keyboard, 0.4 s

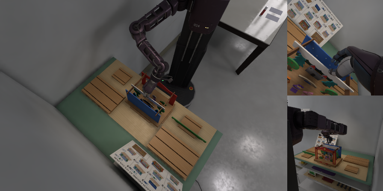R 33 858 410, -11 99 -3, -62 -9 -78, 18, tips 12 24 104, 20 54 105, 5 54 105, -8 34 55, -18 33 50. Base. Camera 1953, 0 90 43, 100 0 0

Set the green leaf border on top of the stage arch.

> d1 s1 B 23 67 -0.1
